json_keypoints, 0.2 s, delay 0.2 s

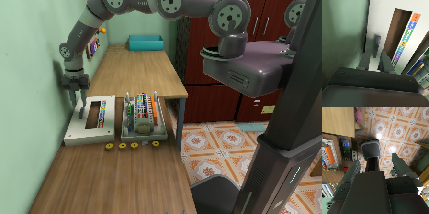R 388 -144 371, 0 0 -100, 0 -100 0, 94. L 405 611 95, 2 7 -100, -28 -96 -7, 30. Base. Camera -372 630 502, 75 -40 -52, -46 -89 2
{"right": {"points": [387.7, -143.9, 490.6, 387.6, -87.0, 370.5, 387.6, -201.0, 370.6]}, "left": {"points": [402.1, 603.3, 214.4, 397.9, 587.3, 93.0, 411.8, 635.2, 96.5]}, "base": [0.0, 0.0, 0.000]}

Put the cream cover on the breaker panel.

{"right": {"points": [387.8, -143.5, 490.5, 387.7, -86.5, 370.5, 387.7, -200.5, 370.5]}, "left": {"points": [402.7, 603.0, 204.1, 398.5, 587.2, 82.6, 412.4, 635.1, 86.1]}, "base": [0.1, 0.0, 0.000]}
